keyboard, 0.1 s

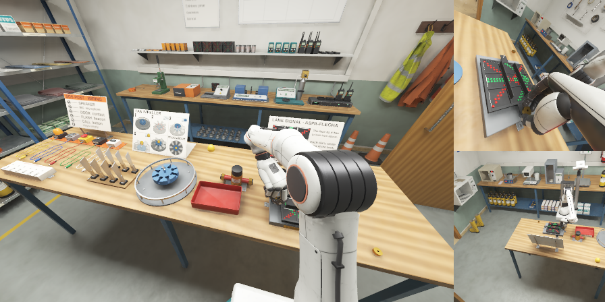R 220 581 440, 4 100 -5, 50 -6 -86, 15, tips 21 48 176, 34 85 178, 8 84 178, -14 59 80, -31 59 73. Base. Camera 655, 0 59 81, 100 0 0

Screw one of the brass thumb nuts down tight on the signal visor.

> d1 e12 x15
